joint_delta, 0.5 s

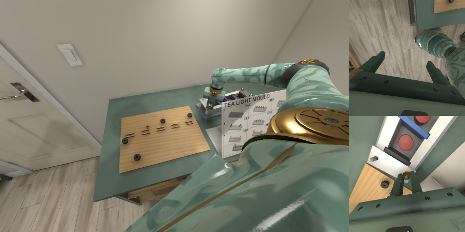R joints 75 80 -96 86 110 -77 90, 385 -544 955, 1 0 -100, -88 -48 -1, 19. L joints 106 68 -84 127 148 -125 60, 344 290 1197, 0 0 -100, -70 -72 0, 110. Torso joints 430. Base. Head -37 49. Camera 100 -47 1465, 53 -40 -75, -60 -80 0

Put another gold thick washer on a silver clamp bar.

R498499500497502502496515 L501499500500501500501500 B500500500 E500500
